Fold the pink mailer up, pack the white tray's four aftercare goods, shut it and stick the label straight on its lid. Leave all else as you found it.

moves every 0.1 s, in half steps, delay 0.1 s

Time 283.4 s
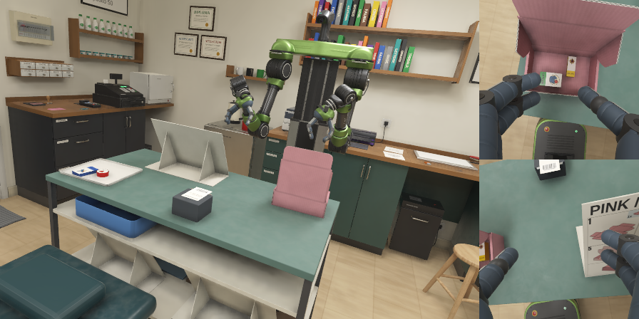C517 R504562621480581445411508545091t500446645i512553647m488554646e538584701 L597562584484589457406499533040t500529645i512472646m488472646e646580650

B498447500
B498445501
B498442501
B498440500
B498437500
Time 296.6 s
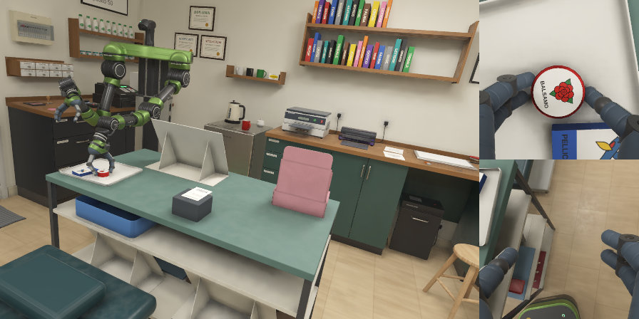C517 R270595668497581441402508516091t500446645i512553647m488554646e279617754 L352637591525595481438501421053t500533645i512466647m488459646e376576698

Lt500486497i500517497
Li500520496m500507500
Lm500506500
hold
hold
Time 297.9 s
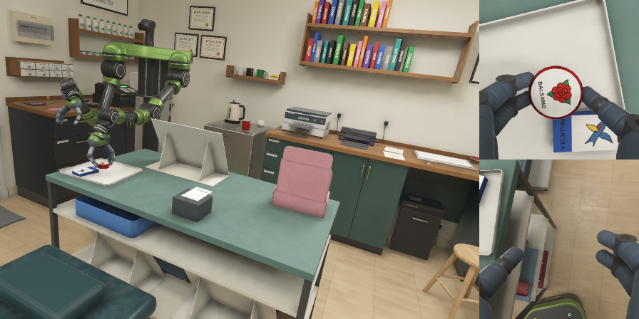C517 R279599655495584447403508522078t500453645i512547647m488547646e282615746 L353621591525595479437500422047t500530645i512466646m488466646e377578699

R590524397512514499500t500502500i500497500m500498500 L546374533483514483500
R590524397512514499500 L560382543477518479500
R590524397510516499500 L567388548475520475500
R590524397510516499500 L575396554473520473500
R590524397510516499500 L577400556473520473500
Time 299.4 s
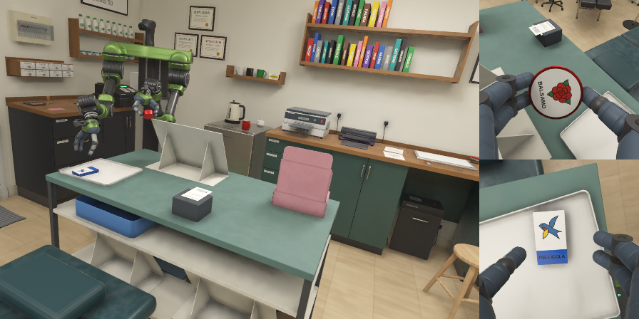C517 R330615595484595474415500552073t500455645i512545647m488544646e306582703 L396565626542551425412504453047t500530645i512466646m488466646e394606724

L558470571483512483500
L530482542
R498498502
hold
hold
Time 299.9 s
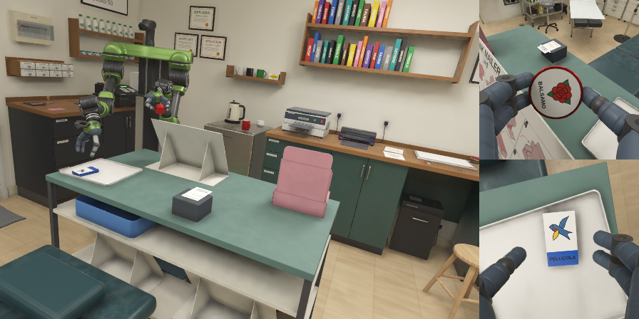C517 R333615593484595474415500553073t500455645i512545647m488544646e308576700 L405560637541540418409508458047t500530645i512466646m488466646e400611732

hold
L500498504
hold
R496498504
L498498504
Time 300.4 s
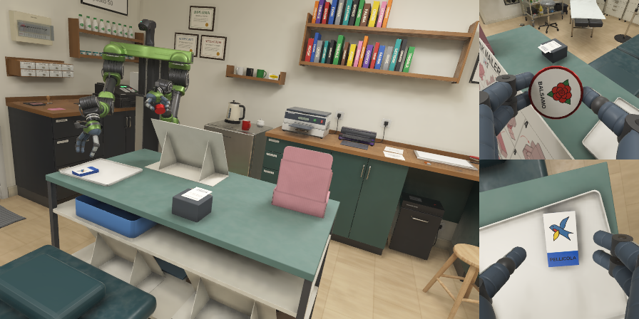C517 R333615593484595474415500553073t500455645i512545647m488544646e308576700 L405560637541540418410508458047t500530645i512466646m488466646e400611732

hold
hold
hold
R500542504
R500582504
R500602504500502500500
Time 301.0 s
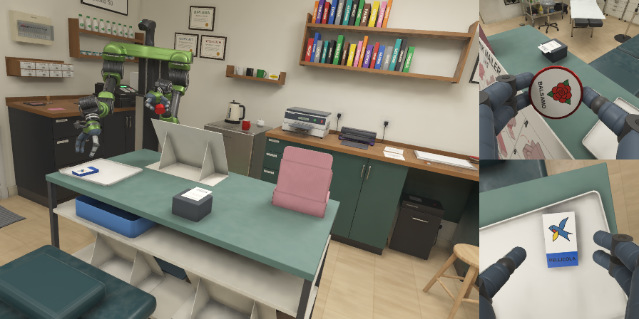C517 R332616593484595474415500553073t500455645i512545647m488544646e308577700 L405560637541540418410508458047t500530645i512466646m488466646e400611732

R500588502
R500572502
R500560504
R500542504
hold
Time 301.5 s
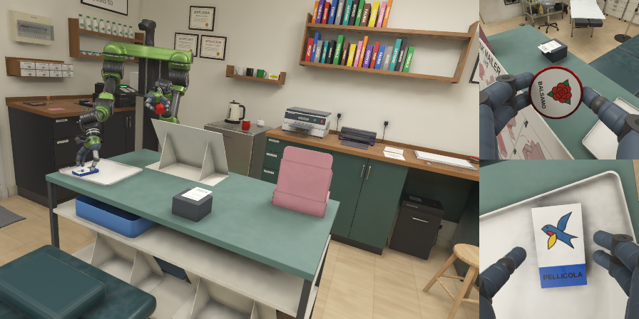C517 R332634593484595474416500554073t500455645i512545647m488544646e308578701 L405560637541540418410508458047t500530645i512466646m488466646e400611732

hold
Rm500500501
hold
hold
R498500504t500505500i500495500m500495500
hold
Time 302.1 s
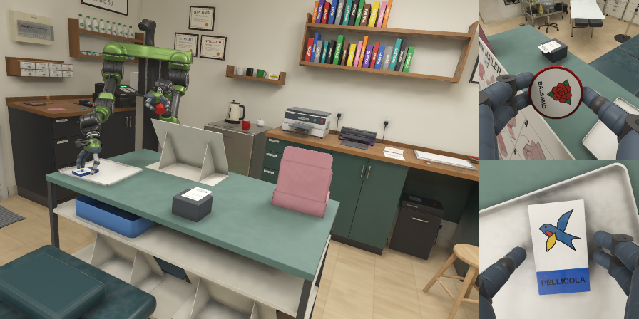C517 R333637593483595474416500554073t500455645i512544647m488545646e308578701 L405560637541540418410508458047t500530645i512466646m488466646e400611732

Rt500505500i500495500m500495500
Rt500505500i500495500m500495500
Rt500505500i500495500m500495500
Rt500505500i500495500m500495500
Rt500505500i500495500m500495500
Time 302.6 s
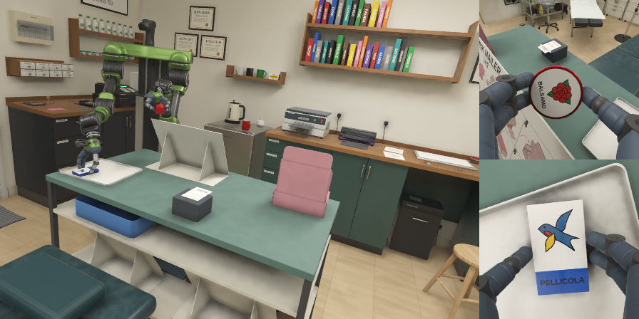C517 R332637593483595474416500554058t500463645i512537647m488540646e308578701 L405560637541540418410508458047t500530645i512466646m488466646e400611732

Rt500499500i500499500m500495500
Rt500499500i500501500
Rm500495501
hold
Rm500495500
Rm500495500
Ri500499500m500499500
Rt500507499i500495499m500496499
Rt500513498i500490499m500491499
Rt500516497i500488498m500487498
Ri500488498
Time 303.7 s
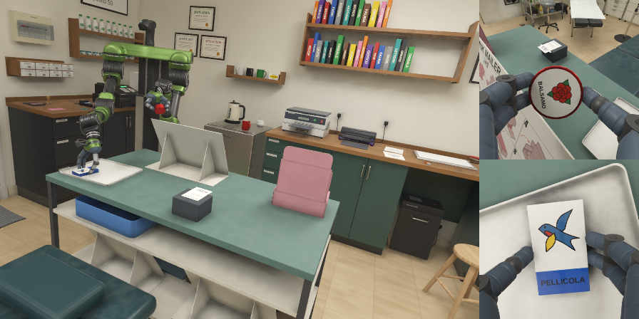C517 R332637593483595474416500554054t500466645i512536646m488536646e308578701 L405560637541540418410508458047t500530645i512466646m488466646e400611732

Rt500515497i500486498m500486498
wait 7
R500458502 L467506526512506505500
R498416504 L435512551523510511500
R493382514498498500500 L410520569533516516500
R482378529498494500500 L404526577535518518500
R471394552496490500500 L408538573537522518500
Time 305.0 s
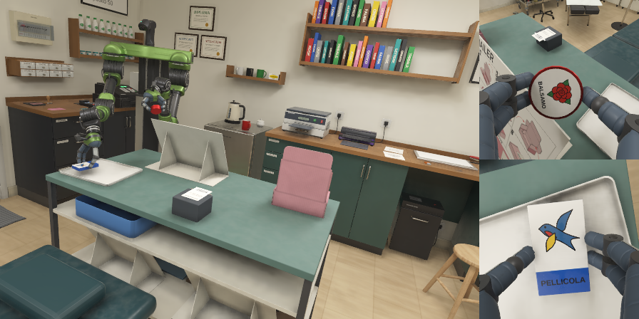C517 R332627593484595474415500553053t500466645i512535647m488536646e308579702 L397562642536549421407508463047t500530645i512466646m488466646e397611731

R458414572494488500500 L416548568537522516500
R449432589492486500500 L427560558537524516500
R442444601490484499500 L433568552537526516500
R440452609490482501500 L441576547535528516500
R440458615490480501500 L449580545535528516500
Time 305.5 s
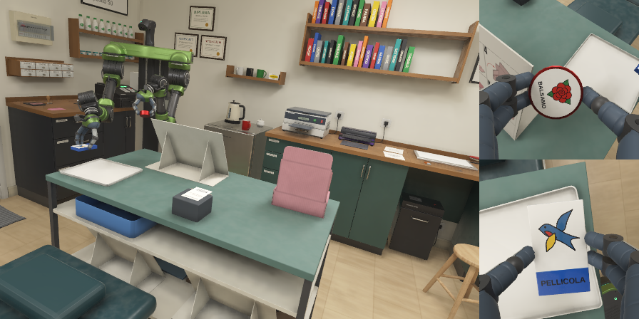C517 R324609606487594467411503546053t500466645i512535647m488536646e303592711 L380573656517571432402504480047t500530645i512466646m488466646e394611732

R438460617490480501500 L456584542533528516500
R436464617490482499500 L462580538531528514500
R436466617490482499500 L472558529524520509500
R436468617490482499500
R438470617488480501500 L494510508
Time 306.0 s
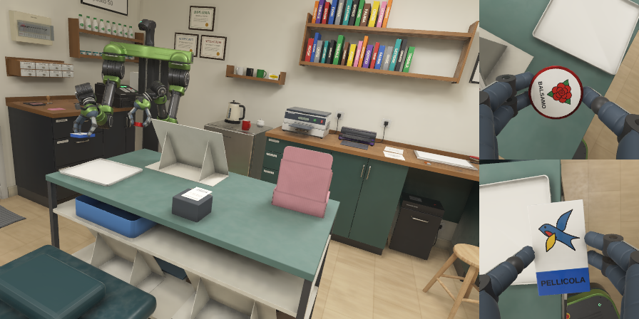C517 R312601629492590458406507533053t500466645i512535647m488536646e295605726 L370590664498586448400497499047t500530645i512466646m488466646e396615740

R437470619488480501500 L498502502502502502500
R437470619488482501500 L500500502
R437470619490482501500
R437470619490482501500
R444472613490482501500
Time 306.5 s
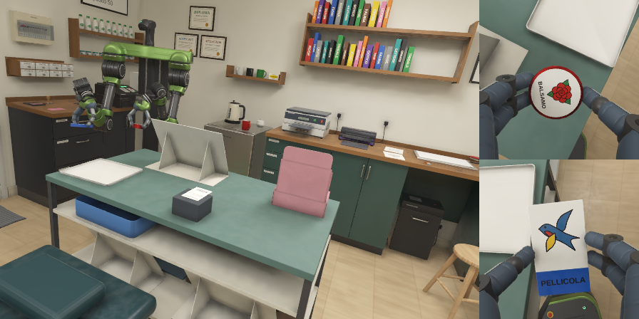C517 R299595653497586449402509520053t500466645i512535647m488536646e288613741 L369591664496587451400495501047t500530645i512466646m488466646e397615740

R459480582
R478490545496492500500
hold
hold
R502498502502500500500
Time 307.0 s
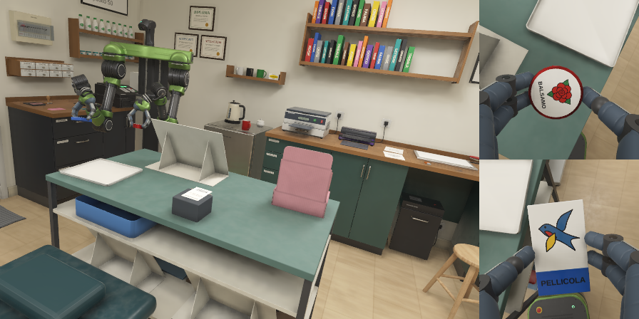C517 R292591667502583444401509511053t500466645i512535647m488536646e285616749 L369591665496587451400495501047t500530645i512466646m488466646e397615740

hold
hold
hold
R500496502 L500494502
R500486502e500488500 L500486502e500486500
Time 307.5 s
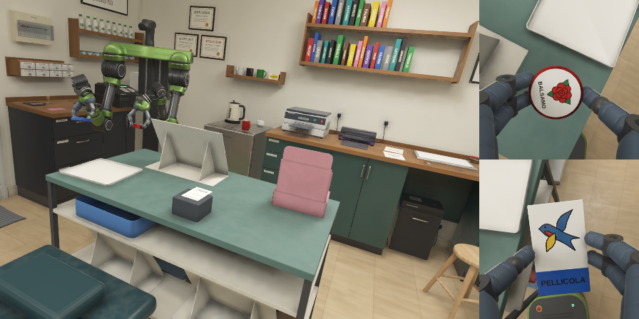C517 R292591668502584445401509511053t500466645i512535647m488536646e285616749 L369591664496587451400495501047t500530645i512466646m488466646e397615740

R500470502e500472502 L500470502e500472500
R500452502e500454500 L502452502e500454500
R500438502e498444494 L502438504e498444494
R500432502e499440490 L502432502e499440490
R502432502e499440490 L500432502e499440490
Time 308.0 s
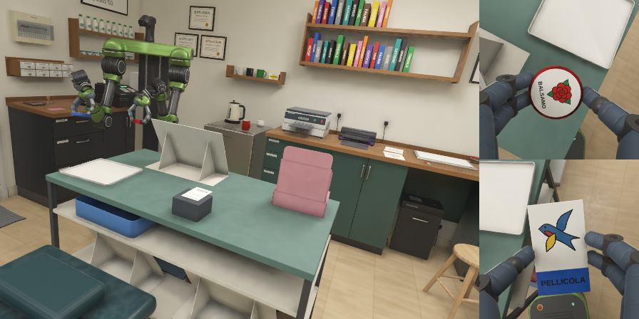C517 R292583667502584445401509511053t500466645i512535647m488536646e284610748 L369583664496587451400495501047t500530645i512466646m488466646e397609739

R502438502e500442496 L500438502e498442494
R502442502e500444500 L500442502e500444500
R500442504e500444500 L502442502e500444500
R500444504e500444502 L502444502e500444502
R500442504e500444500 L502442502e500444500
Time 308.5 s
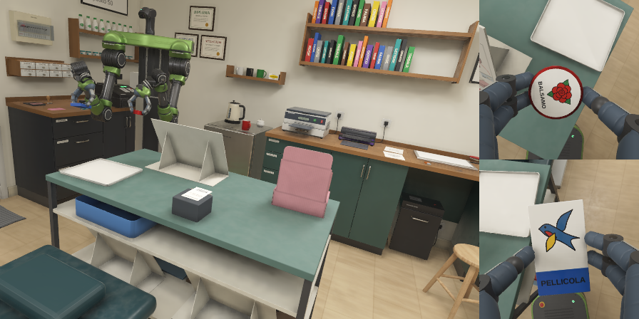C517 R292571667502584445401509511053t500466645i512535647m488536646e284598747 L369571664496587451400495501047t500530645i512466646m488466646e396597738

R500444502e500444502 L500442502e500444500
R500444502e500444502 L500444502e500444502
R502450502e502446508 L500450504e500446508
R502464502e503456512 L500464504e501458512
hold
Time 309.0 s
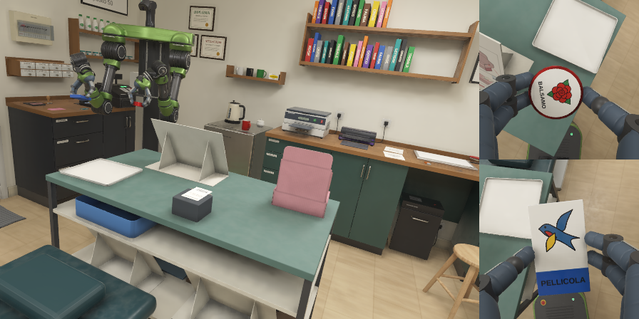C517 R292560667502584445401509511053t500466645i512535647m488536646e284587748 L369560664496587451400495501047t500530645i512466646m488466646e396585739

hold
R500496502 L502496502
hold
R500496502
hold
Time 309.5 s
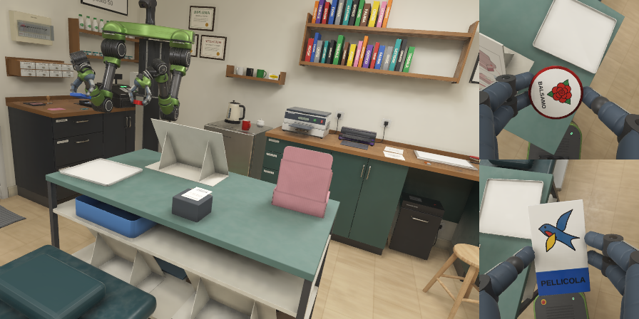C517 R292558667502584445401509511053t500466645i512535647m488536646e284583749 L369558664496587451400495501047t500530645i512466646m488466646e397582740

hold
B496504493
B487512479
B476522461
L507494510498500500500 B468530446
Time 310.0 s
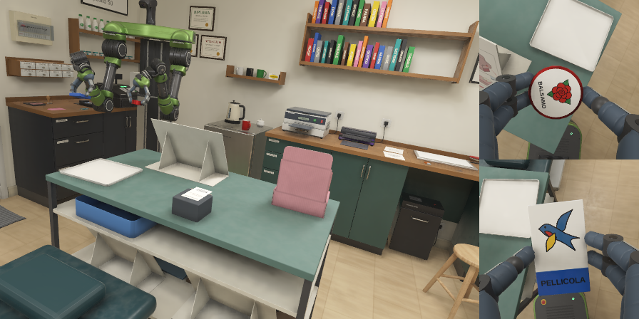C517 R289559672500584446402509515053t500466645i512535647m488536646e285583753 L366559666494587451400496505047t500530645i512466646m488466646e397582741

B463536438
B463536438
B467532444
B475524457
B486514475
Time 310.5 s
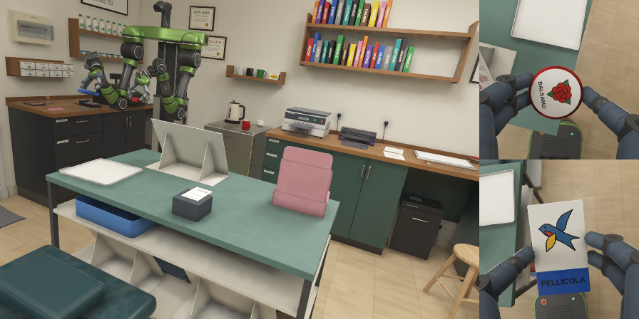C517 R285557705488583446407509535053t500466645i512535647m488536646e296583782 L360558683484586452403496525047t500530645i512466646m488466646e403582748

R492504492500500500500
B501503499
B501507501
B500512500
B500517500
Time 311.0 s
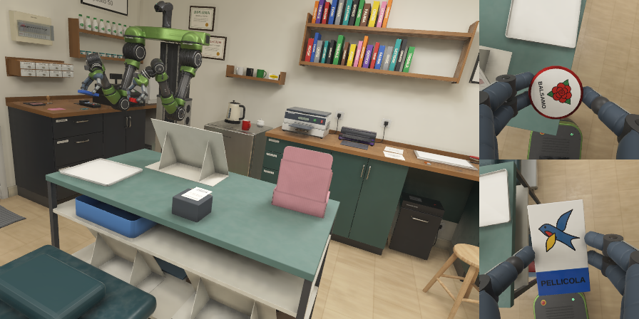C517 R284559706487584447408509538053t500466645i512535647m488536646e300583787 L358559682483587453404496528047t500530645i512466646m488466646e406582748

B500521500
B500526500
B501529500
B502533499
B502536499
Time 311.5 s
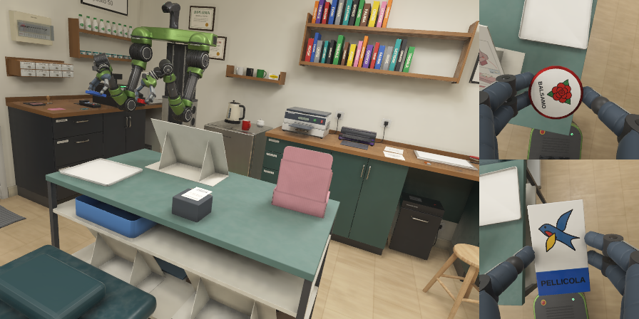C517 R298558703486583447408509538053t500466645i512535647m488536646e312583784 L372558679483587453404496528047t500530645i512466646m488466646e417582744

B501540499
R506496504 Lt500487498i500520495 B501544500
B501548499
B501552499
L504500500 B501554499
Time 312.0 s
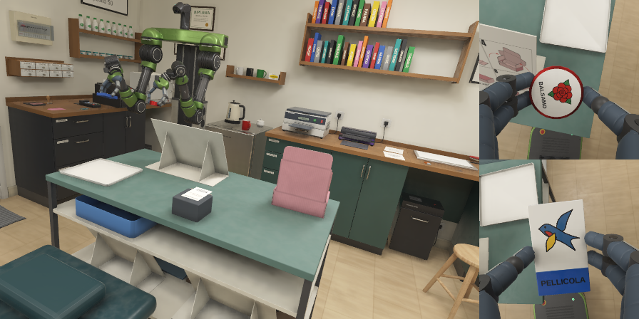C517 R318558695486583447408509538053t500466645i512535647m488536646e332583776 L392558671482587453404496528048t500531645i512466646m488466646e437582737

B502557499
B502560499
B502563499
B502565499
B502567499
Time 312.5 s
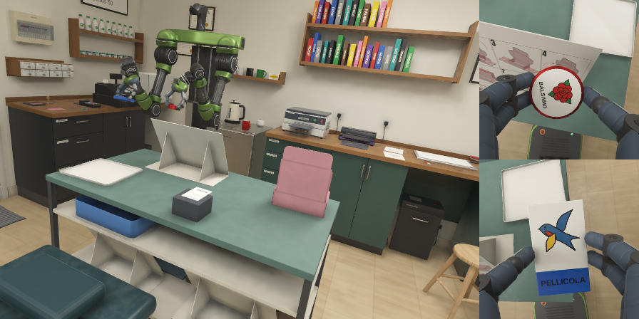C517 R347558685486583447408509538053t500466645i512535647m488536646e360583766 L421558660482587453404496529048t500531646i512466646m488466646e465582726

B502569499
B502571499
B502573499
B502574499
B503575499
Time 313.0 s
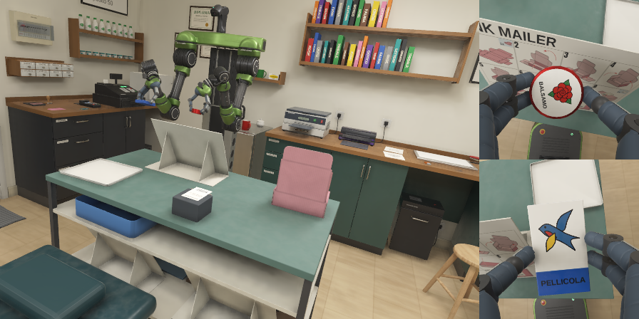C517 R381558672486583447408509539053t500466645i512535647m488536646e394583754 L455558647482587453404496529048t500531646i512466646m488466646e499582714

B503576499
B502577498
B502577498
B502578499
B502577499
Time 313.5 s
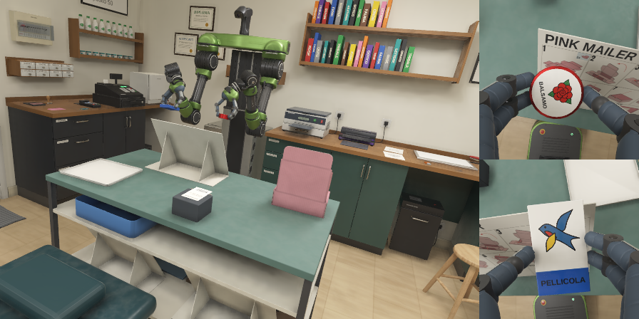C517 R422558657485583447408509539053t500466645i512535647m488536646e439583737 L496558632482587454405496530048t500531646i512466646m488466646e544582696

B502577499
B503576499
B503576499
B502574498
B502573498
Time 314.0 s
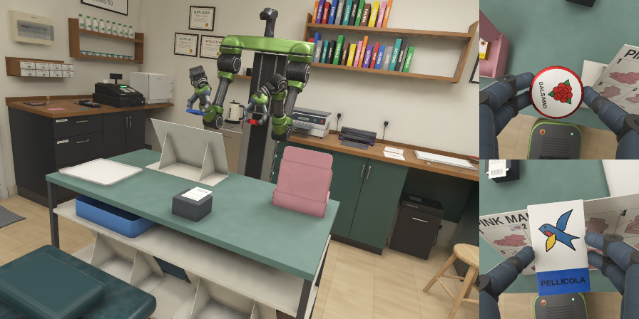C517 R456558644485583447409509540053t500466645i512535647m488536646e469583726 L529558619482587454405496530048t500531646i512466646m488466646e573582685

B502572499
B502570499
B502568499
B502566499
B502563499
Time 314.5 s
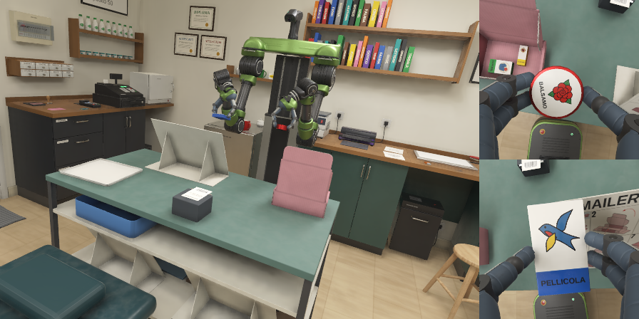C517 R490558632485583447409509540053t500466645i512535647m488536646e503583713 L563558606481587454405496530048t500531646i512466646m488466646e608582671

B502560499
B502558499
B501556499
B501552499
B501549499
